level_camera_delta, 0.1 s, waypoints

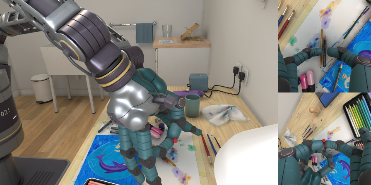R 75 344 480, 52 83 17, -59 50 -63, 3, tips 0 -19 208, 37 125 232, 0 13 211, -37 124 232. L 53 492 627, 27 92 -28, -85 8 -53, 13, tips 0 22 208, 37 -159 211, 0 -19 210, -37 -164 207. Camera 514, -2 38 92, 100 4 0

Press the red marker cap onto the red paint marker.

R499499502499500500497t500508496i500500500m500489494r500500500 L500500502500499501499t500500500i500494494m500500500r500500500
